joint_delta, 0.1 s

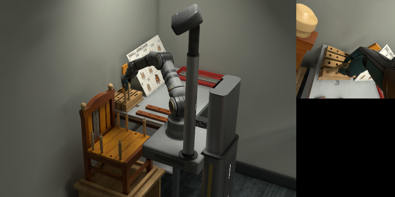R joints 40 50 13 73 -19 21 11, 582 -311 463, 1 0 -100, 86 -51 1, 6, tips 13 25 104, 13 51 105, 5 37 62. Torso joints 569. Base. Camera -818 1865 1782, 44 -77 -47, -87 -50 0

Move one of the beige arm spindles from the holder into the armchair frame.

R501496502500501504499494t501512496i502489495m500500497 B500500500
